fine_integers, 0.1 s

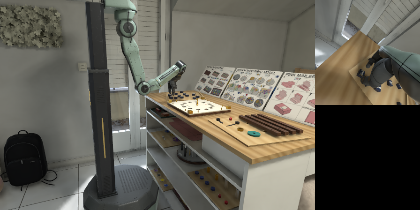R 483 135 61, 1 0 -100, 5 100 1, 21, tips 20 28 149, 20 84 150, 8 52 89, -13 49 80. Base. Camera -206 -1314 371, 35 90 -25, 93 -36 0
48281,13538,6128,722,31274,75,2098,1951,2789,14890,2029,8357,14977,808,5238,8950,-1347,4865,7996,0,0,0

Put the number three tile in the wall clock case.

48121,13523,5919,40,31407,55,2050,1937,2854,14838,2012,8386,14979,800,5236,8992,-1346,4823,7981,13,0,-3
